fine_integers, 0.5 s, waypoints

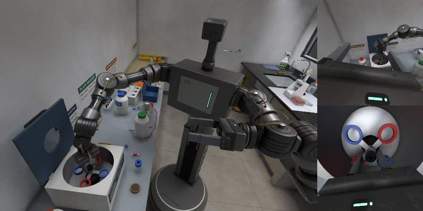R 642 -302 167, 0 0 -100, 100 -5 0, 43. L 547 158 644, 41 -91 -7, -87 -37 -32, 110. Base. Camera 890 264 940, -69 -46 -56, -59 80 7
64244,-30231,16691,22688,21684,-31,4270,54733,15772,64415,14591,-13245,16890,11000,0,0,0

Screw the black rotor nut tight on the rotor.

64322,-30273,16710,16248,26943,-49,4269,54784,15770,64385,14593,-13243,16888,11000,0,0,-1
